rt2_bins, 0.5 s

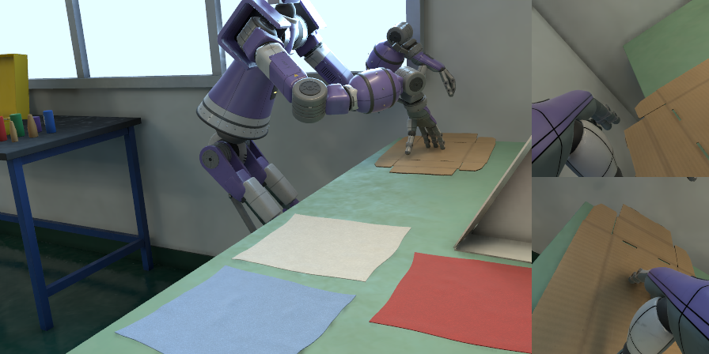R 526 -137 816, -6 -20 -98, 35 91 -21, 96, tips 15 -6 125, 25 133 108, 8 150 106, -24 131 109. L 540 129 945, 0 0 -100, -100 0 0, 96, tips 15 12 123, 21 -106 124, 4 -106 125, -13 -107 122. Base. Camera 754 -1840 1228, -37 89 -27, 93 37 -8

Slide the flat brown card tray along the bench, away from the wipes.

0 112 144 128 128 129 122 0 128 128 128 128 124 132 129 132 123 131 126 129 128 128 128 128 128 128 0 128 128 128 128 128 128 128 128 128 128 128 128 128 128 128
